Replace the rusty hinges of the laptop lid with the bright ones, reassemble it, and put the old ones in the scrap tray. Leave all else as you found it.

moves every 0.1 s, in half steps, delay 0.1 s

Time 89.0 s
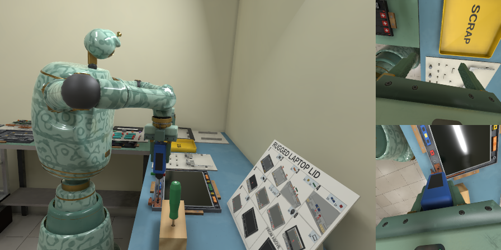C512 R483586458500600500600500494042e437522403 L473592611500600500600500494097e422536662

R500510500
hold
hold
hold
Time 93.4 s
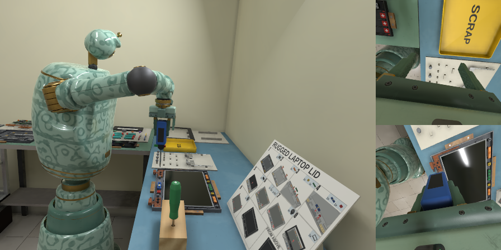C512 R478578517500600500600500494042e466515446 L473592611500600500600500494097e422537662

hold
hold
R503504497
R505510495
R503520497
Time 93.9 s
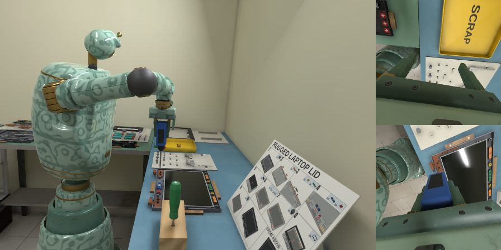C512 R478579517500600500600500494042e467516446 L473592612500600500600500494097e422537662

R499526498
R498526501
R498518501
R500514500
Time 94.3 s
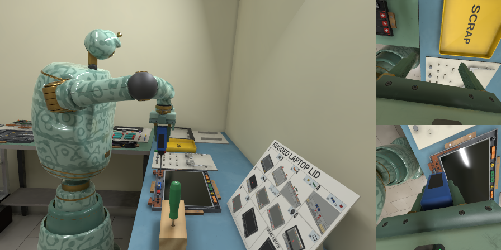C512 R479584516500600500600500494042e467519446 L473592611500600500600500494097e422537662

R499512498
R499514498
hold
hold
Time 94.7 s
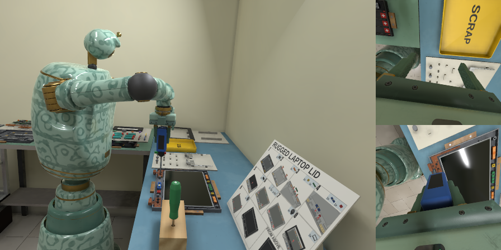C512 R479585516500600500600500494042e468520446 L472592611500600500600500494097e422537662

R500512500
hold
hold
R499512498
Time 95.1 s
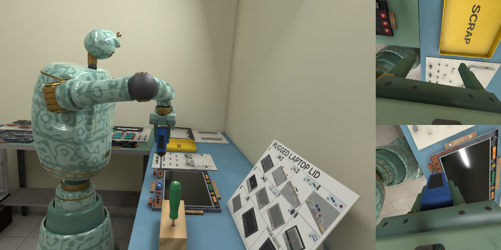C512 R479585516500600500600500494042e468520446 L473592611500600500600500494097e422537662

hold
hold
hold
hold
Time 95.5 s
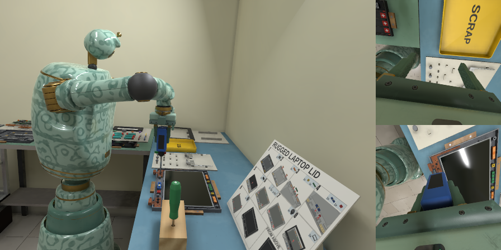C512 R479585516500600500600500494042e468519446 L473592611500600500600500494097e422537662

hold
hold
hold
hold
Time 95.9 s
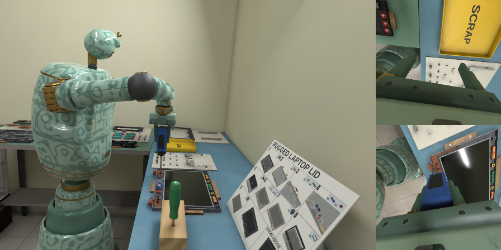C512 R479585516500600500600500494042e468519446 L473592611500600500600500494097e422537662

hold
hold
hold
hold
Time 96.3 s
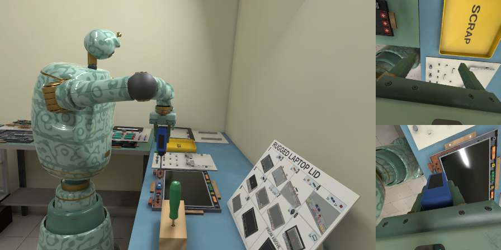C512 R479585516500600500600500494042e467519446 L473592611500600500600500494097e422537662

hold
hold
R499516498
hold
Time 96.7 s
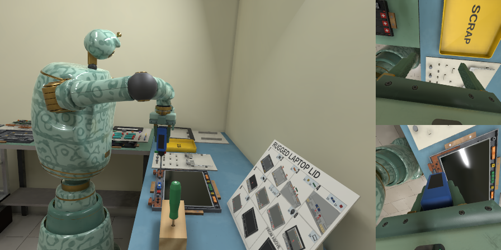C512 R479585516500600500600500494042e468519446 L473592611500600500600500494097e422537662

hold
hold
hold
hold
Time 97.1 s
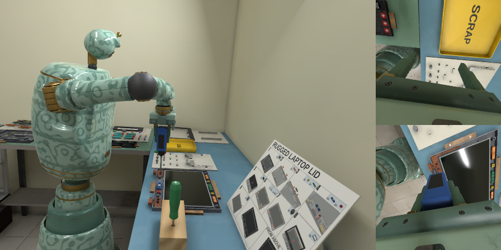C512 R479585516500600500600500494042e468519446 L473592611500600500600500494097e422537662

hold
hold
hold
R499494498
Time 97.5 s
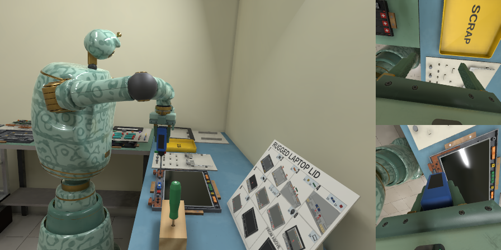C512 R479585516500600500600500494042e468519446 L473592611500600500600500494097e422537662

R499478502
R497476520
R495488535
R496504528
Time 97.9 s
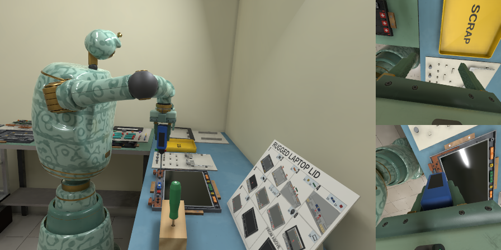C512 R479582518500600500600500494042e468518447 L473592611500600500600500494097e422537662

R499514511
R499516498
R499516498
R498514501
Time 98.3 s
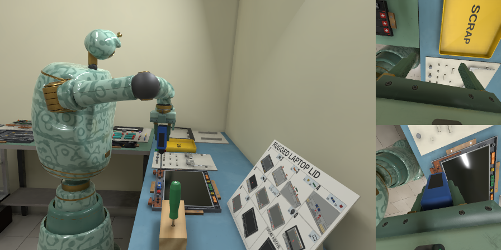C512 R479584521500600500600500494042e469519451 L473592611500600500600500494097e422537662

R498512501
R499512498
hold
hold
